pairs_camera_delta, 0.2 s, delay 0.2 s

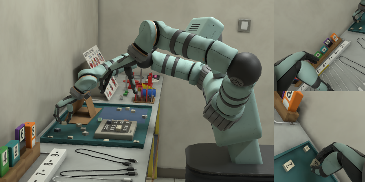R -304 126 1898, -3 98 21, -99 -1 -12, 17, tips 13 24 104, 18 52 106, 3 53 105. L -54 -2 1386, -3 98 22, 100 5 -8, 81, tips 13 10 103, 18 -89 104, 3 -90 105. Base. Camera 616, 3 -98 -22

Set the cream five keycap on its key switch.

R: position x=+78 y=-3 z=+14 rotation rx=-1.2 ry=+38.8 rz=+8.4 grip=-15 thumb thumb_x=+1 thumb_y=+11 thumb_z=-3 index index_x=+0 index_y=-8 index_z=-2 middle middle_x=+0 middle_y=-4 middle_z=-1 | L: position x=+0 y=+0 z=+0 | base forward=+0 left=+0 turn_left=+0.0
